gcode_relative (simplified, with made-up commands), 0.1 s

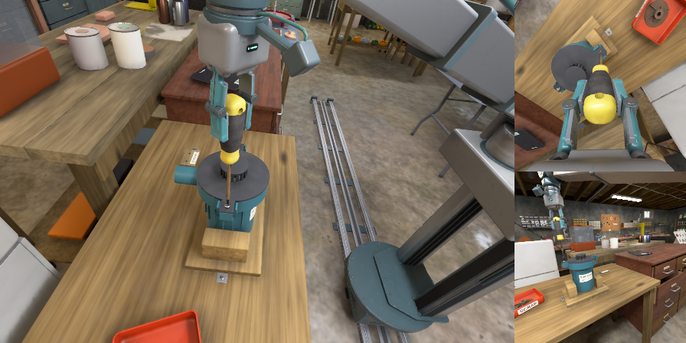R 806 256 408, 0 0 -100, 62 78 0, 34. Base. Camera 777 561 607, -4 -73 -69, -99 -5 11

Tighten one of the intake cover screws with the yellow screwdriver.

G91 G1 X1.5 Y0.1 Z-0.4 A0.0 B0.1 C12.3 S0.0
